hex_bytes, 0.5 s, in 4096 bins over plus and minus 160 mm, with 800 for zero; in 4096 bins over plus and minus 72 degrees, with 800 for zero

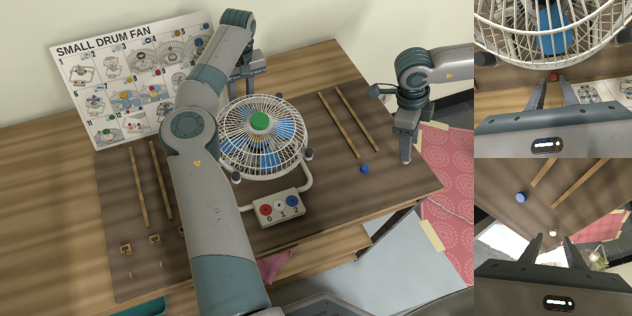R 439 782 492, 29 94 -18, 52 0 85, 54. L -4 783 649, 3 100 -8, -95 0 -32, 36. Base. Camera 849, -2 86 51, 100 2 0

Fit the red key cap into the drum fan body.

8008008008008008009337EC812902800800800B8D800800800
